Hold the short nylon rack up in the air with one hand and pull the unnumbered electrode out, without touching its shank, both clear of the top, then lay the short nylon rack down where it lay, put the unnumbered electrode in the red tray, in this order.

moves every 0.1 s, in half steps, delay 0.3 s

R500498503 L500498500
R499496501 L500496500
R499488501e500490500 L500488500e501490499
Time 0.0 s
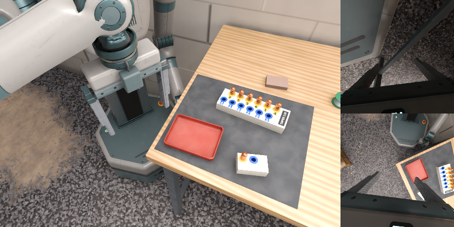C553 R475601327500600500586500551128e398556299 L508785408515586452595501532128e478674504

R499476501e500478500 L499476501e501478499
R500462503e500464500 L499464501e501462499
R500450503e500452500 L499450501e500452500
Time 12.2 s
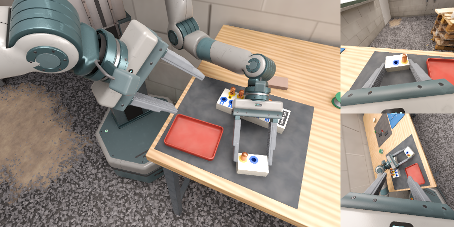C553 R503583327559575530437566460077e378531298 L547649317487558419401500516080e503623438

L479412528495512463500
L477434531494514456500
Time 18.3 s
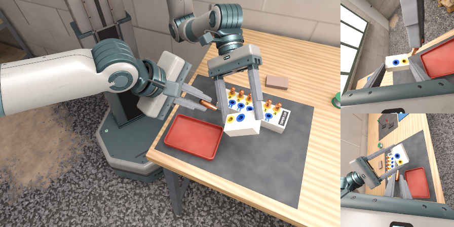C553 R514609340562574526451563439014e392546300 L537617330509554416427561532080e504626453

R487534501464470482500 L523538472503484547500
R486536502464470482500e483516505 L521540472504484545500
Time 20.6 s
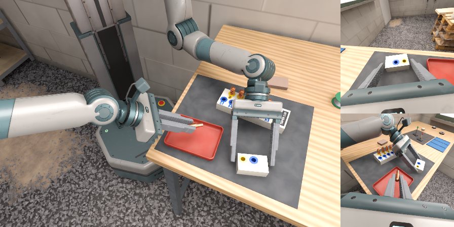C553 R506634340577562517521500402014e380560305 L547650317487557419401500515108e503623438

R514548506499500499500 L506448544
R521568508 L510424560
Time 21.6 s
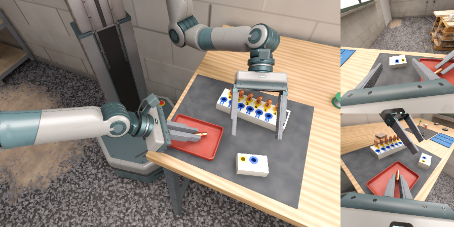C553 R510649341577561517521500402014e383574311 L549634329488558419401500515108e504624444

hold
hold
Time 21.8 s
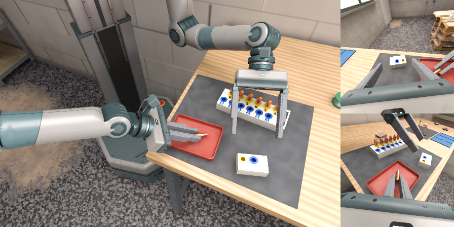C553 R510649341577561517521500402014e382574312 L549633330488557419401500515108e504624444

R500498503500500500518
hold
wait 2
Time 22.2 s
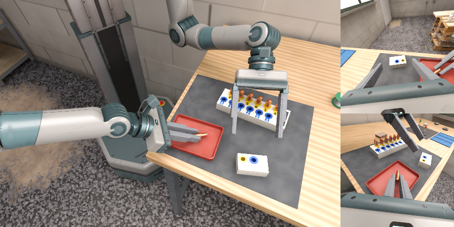C553 R510649341577561517521500402014e382574312 L549633330488557419401500515108e504624444

R499496501 L500498503
R492480500
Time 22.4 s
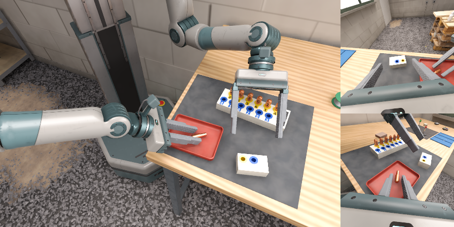C553 R510649341577561517521500402032e382574312 L549633330488557419401500515108e504624444

R482458498500500500507
R472430496
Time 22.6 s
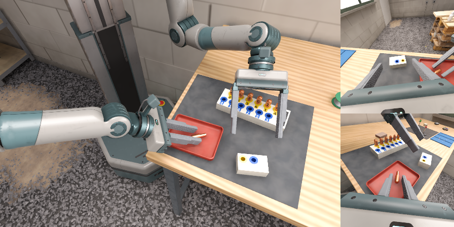C553 R510649341577561517521500402032e383574312 L549633330488557419401500515108e504624444

R463408496500500500522
R460394496e458430471
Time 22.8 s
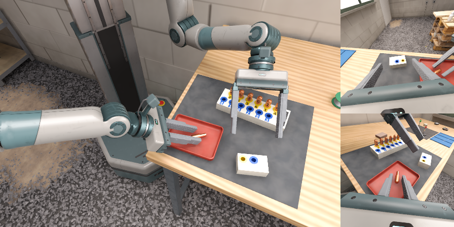C553 R510648341577561517521500402032e382574312 L549633330488557419401500515108e504624444

R462390495500500500508
R469404496
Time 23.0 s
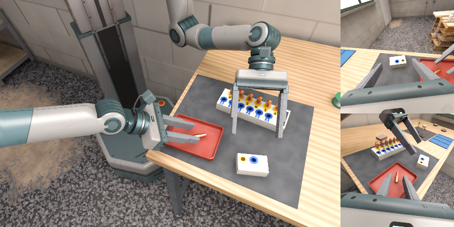C553 R508643340577561517521500402054e380572311 L549633330487557419401500515108e505624444

R476426498
R484454501
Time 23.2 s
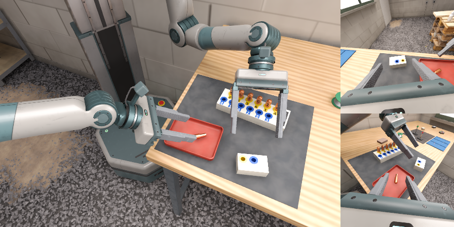C553 R505635340577561516521500402070e376568309 L549633330487557419401500515108e504624444

R493476501
hold
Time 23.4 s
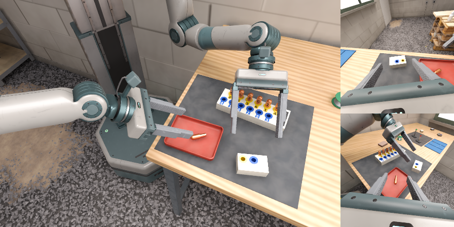C553 R502627339577561516521500402070e372562307 L549633330488557419401500515108e504624444

hold
hold
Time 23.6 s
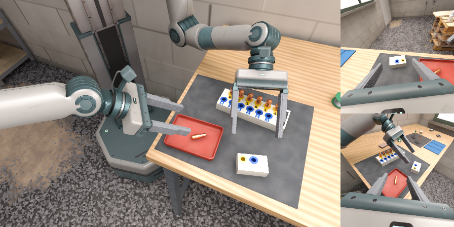C553 R501623339577561516521500402070e371559306 L549633330488557419401500515108e504624444

hold
hold
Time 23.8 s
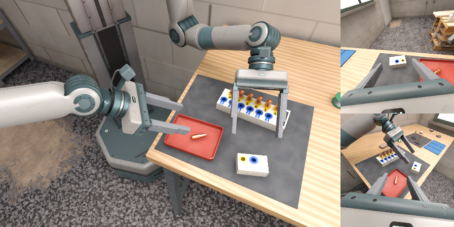C553 R501623339577561517521500402070e370558305 L549633330488557419401500515108e505624444

hold
hold
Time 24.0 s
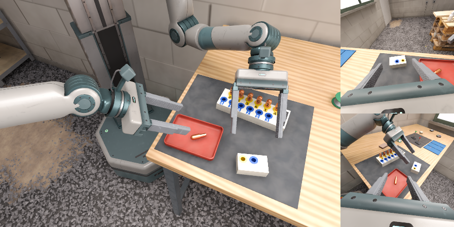C553 R501623339577561517521500402070e370558305 L549633330488557419401500515108e505624444

hold
hold
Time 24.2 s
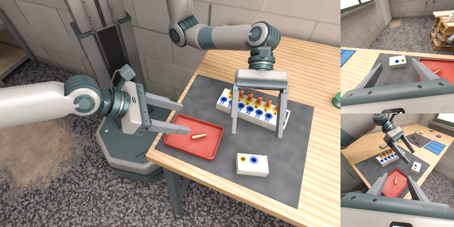C553 R501623339577561517521500402070e370558305 L549633330488557419401500515108e505624444

hold
hold
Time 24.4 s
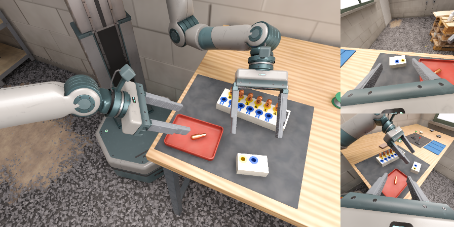C553 R501623339577561517521500402070e370558305 L549633330488557419401500515108e505624444

done
